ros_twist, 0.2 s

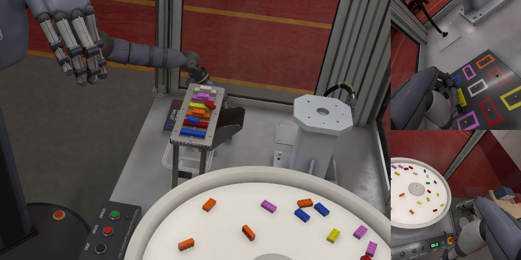R 609 -13 1382, 0 0 -100, 100 0 0, 96, tips 15 -12 123, 21 106 124, 4 106 125, -13 107 122, -28 104 102. L 258 695 738, 4 -4 -100, -77 -64 -1, 0, tips 18 -41 104, 21 -51 105, 6 -44 69, -10 -40 61, -21 -40 56. Base. Camera 1146 -297 1721, -55 56 -62, 68 73 6

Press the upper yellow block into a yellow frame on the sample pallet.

right_twist: {linear: {x: 0.000, y: 0.000, z: 0.000}, angular: {x: 0.00, y: 0.00, z: 0.00}}
right_gripper: {position: 0.096}
right_thumb: {thumb_x: 0.000, thumb_y: 0.000, thumb_z: 0.000}
right_index: {index_x: 0.000, index_y: 0.000, index_z: 0.000}
right_middle: {middle_x: 0.000, middle_y: 0.000, middle_z: 0.000}
right_ring: {ring_x: 0.000, ring_y: 0.000, ring_z: 0.000}
right_little: {little_x: 0.000, little_y: 0.000, little_z: 0.000}
left_twist: {linear: {x: 0.000, y: 0.000, z: 0.000}, angular: {x: 0.00, y: 0.00, z: 0.00}}
left_gripper: {position: 0.000}
left_thumb: {thumb_x: -0.003, thumb_y: 0.018, thumb_z: 0.010}
left_index: {index_x: -0.004, index_y: -0.017, index_z: 0.010}
left_middle: {middle_x: 0.000, middle_y: 0.000, middle_z: -0.010}
left_ring: {ring_x: 0.000, ring_y: 0.000, ring_z: -0.007}
left_little: {little_x: -0.003, little_y: 0.001, little_z: -0.008}
cmd_vel: {linear: {x: 0.000, y: 0.000}, angular: {z: 0.00}}
